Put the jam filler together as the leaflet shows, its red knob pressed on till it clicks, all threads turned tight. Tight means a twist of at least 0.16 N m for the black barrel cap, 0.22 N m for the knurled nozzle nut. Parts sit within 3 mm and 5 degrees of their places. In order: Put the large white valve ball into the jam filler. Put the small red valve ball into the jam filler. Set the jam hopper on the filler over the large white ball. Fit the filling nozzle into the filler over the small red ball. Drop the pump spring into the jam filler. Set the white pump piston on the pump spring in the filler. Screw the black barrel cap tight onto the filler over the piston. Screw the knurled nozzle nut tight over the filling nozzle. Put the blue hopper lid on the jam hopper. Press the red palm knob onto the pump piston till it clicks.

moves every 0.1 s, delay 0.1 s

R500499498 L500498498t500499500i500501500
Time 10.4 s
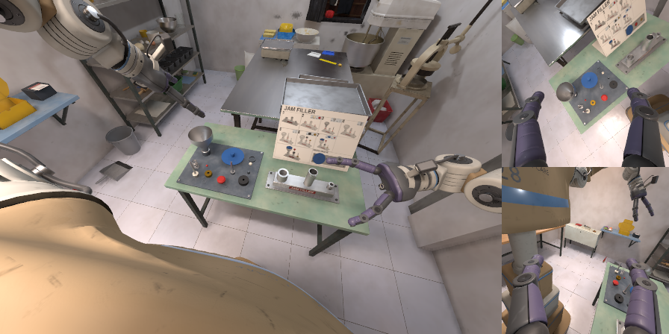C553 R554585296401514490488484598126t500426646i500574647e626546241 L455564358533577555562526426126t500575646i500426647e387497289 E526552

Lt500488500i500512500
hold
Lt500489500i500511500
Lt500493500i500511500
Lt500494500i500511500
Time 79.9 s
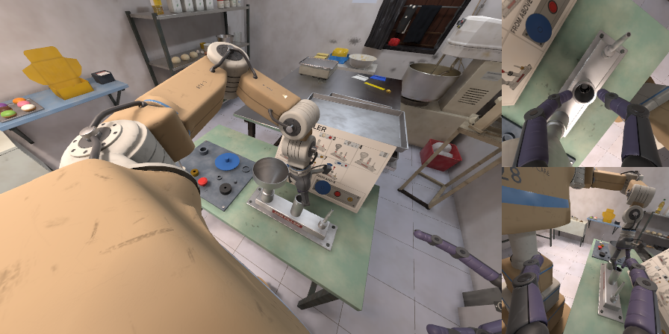C547 R579587262408514537535484592126t500426646i500574647e616555184 L546626329525597501508498400038t500527646i500472646e486533352 E554547

L499472502500499499500
L498460506501497497500
L497451512500495496500
L490452520500493495500
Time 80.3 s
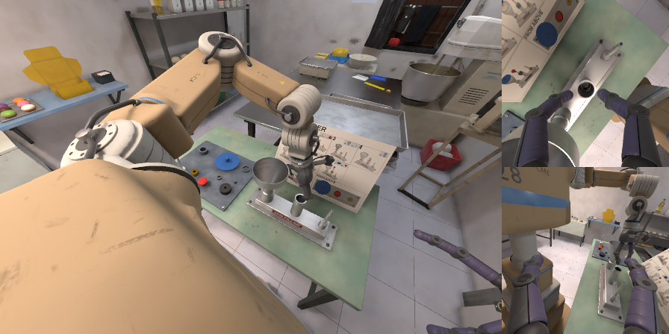C547 R579587262408514537535484592126t500426646i500574647e616555184 L545613331528596502512498401037t500527646i500473646e479525352 E554547

L482456529501491493500
L474470537502489491500
L468484543503488490500
L466497546504486490500
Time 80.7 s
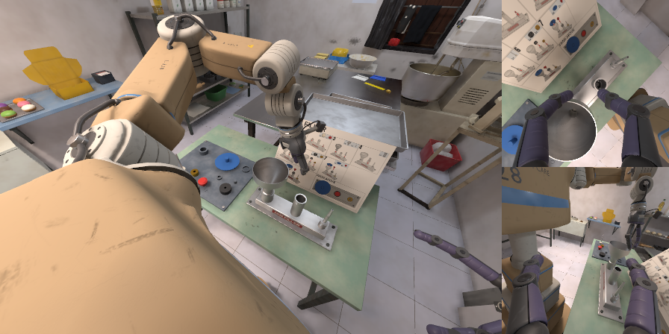C547 R579587262408514537535484592126t500426646i500574647e616555184 L537597346538592508526498403037t500527646i500473646e456524354 E554547

L464505548505485489500
L461511547505484490500
L458515542505482491500
L454515534505481494500
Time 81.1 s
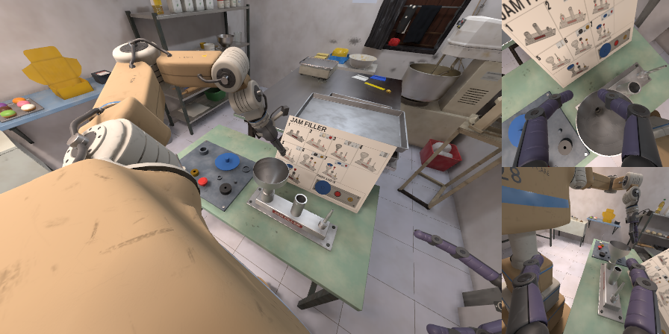C547 R579587262408514537535484592126t500426646i500574647e617555184 L521600366548584524547498412037t500527646i500473646e431537349 E554547

L448515528504481496500
L444511521502481499500
L442507515501481501500e468519474
L441503510499481502500
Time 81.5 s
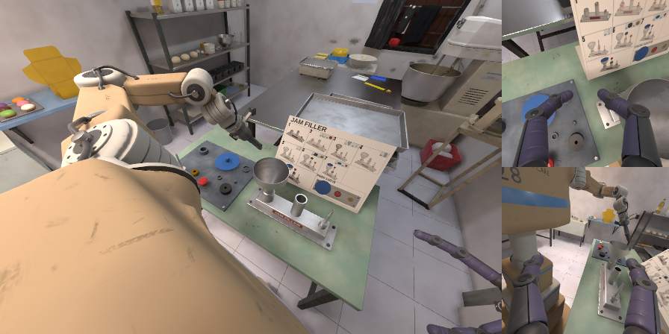C547 R579587262408514537535484592126t500426646i500574647e617555184 L498607379543581541570499429037t500527646i500473646e413546338 E554547

L441501507497481503500
L440499507496482504500e480504478
L439497507495482504500e481493479
L439496506494482504500e482479481
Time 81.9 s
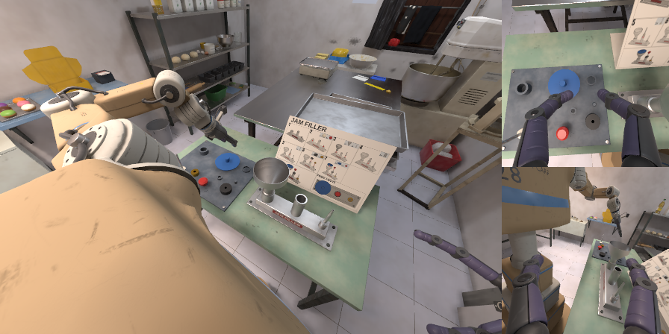C547 R579587263408514537535484592126t500426646i500574647e617555185 L471608383528584546587499450037t500527646i500473646e403549326 E554547

L439496506494482504500e487472484
Re500499501 L439495508493482504500e490471486
L439496509493481503500e494472489
L441499510493480502500e498477494
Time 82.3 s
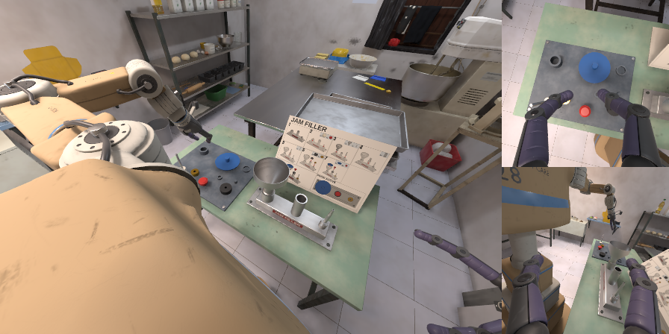C547 R580587263408514537535484592126t500426646i500574647e617555185 L444607386512590542597499475037t500527646i500473646e398537319 E554547

L441503511493479502500e501488500
L450512509494478501500e504499507
L460522506495477500500
L472529503496478500500
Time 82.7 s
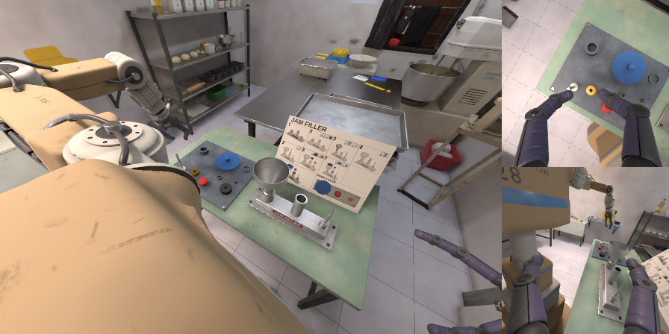C547 R580587263408514537535484592126t500426646i500574647e617555185 L420611390498594534600499508037t500527646i500473646e399534320 E554547

L483532501497481500500
L492530499499487501500
L497524498500494501500
L500513498
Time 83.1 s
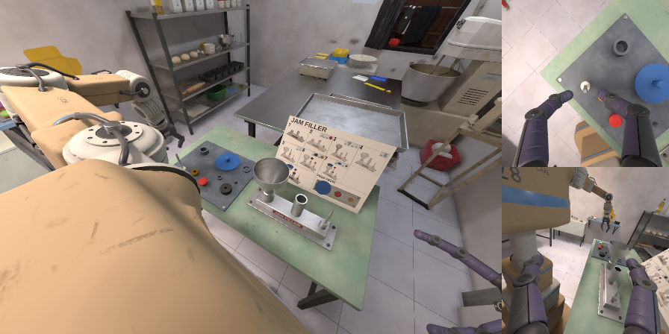C547 R580587262408514537535484592126t500426646i500574647e617555184 L413625391490595529595500531037t500527646i500473646e401537324 E554547

L500504498
hold
hold
hold
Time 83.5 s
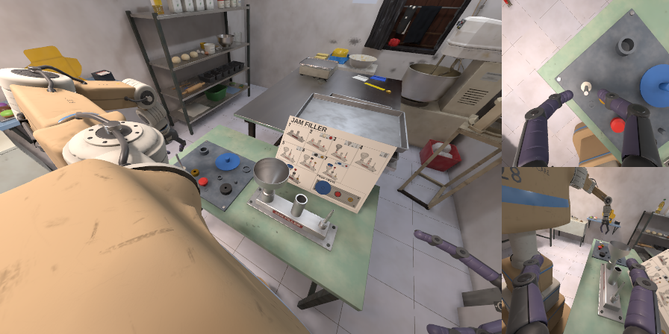C547 R580587262408514537535484592126t500426646i500574647e617555184 L413628391490595529595500532037t500527646i500473646e402537325 E554547

hold
hold
L501498498
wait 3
L500509499501499500500t500496500i500504500e502507504
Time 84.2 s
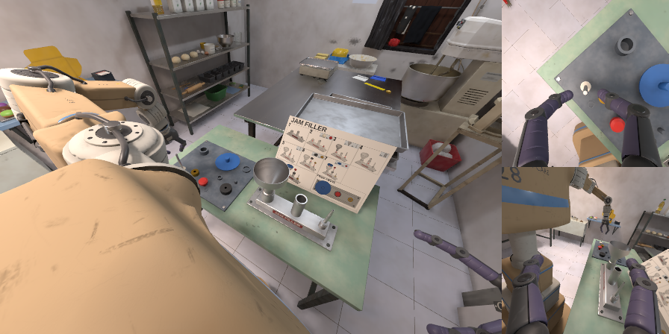C547 R580587262408514537535484592126t500426646i500574647e617555184 L413627390490595529595500532037t500527646i500473646e402537325 E554547

L500520499
L500528499t500496500i500504500
L499531498t500499500i500501500
L499527498t500496499i500506499
